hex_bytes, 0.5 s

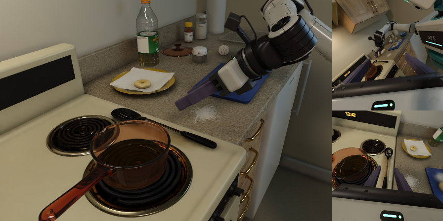R 43 297 566, -65 64 41, 53 0 85, 50. L 267 205 202, -19 14 97, 90 41 12, 128. Camera 412, -1 50 87, 100 3 0

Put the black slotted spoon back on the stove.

8837FB6D680C8027FE931800800800800800800000
